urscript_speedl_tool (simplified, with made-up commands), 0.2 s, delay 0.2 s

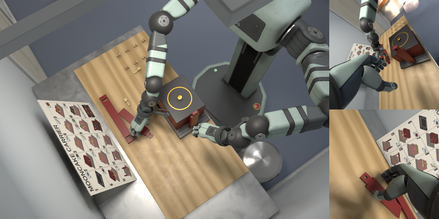R -131 1297 364, 5 100 5, -65 7 -76, 44, tips 13 11 105, 18 67 106, 3 68 105, -10 68 102. L 124 1111 287, 0 100 -1, 87 -1 -49, 52, tips 12 -7 105, 18 -71 106, 3 -72 105, -11 -72 102. Base. Camera 1351, -3 94 33, 100 3 0

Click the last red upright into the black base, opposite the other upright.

right: speedl(in_tool([0.001, 0.005, 0.058, 0.01, -0.01, 0.02]), a=5)
right: rq_move(116)
right: set_thumb([0.000, 0.000, 0.000])
right: set_index([0.000, 0.000, 0.000])
right: set_middle([0.000, 0.000, 0.000])
right: set_ring([0.000, 0.000, 0.000])
left: speedl(in_tool([0.000, 0.000, 0.000, 0.00, 0.00, 0.00]), a=5)
left: rq_move(90)
left: set_thumb([0.000, 0.000, 0.000])
left: set_index([0.000, 0.000, 0.000])
left: set_middle([0.000, 0.000, 0.000])
left: set_ring([0.000, 0.000, 0.000])
set_base([0.000, 0.000, 0.00])
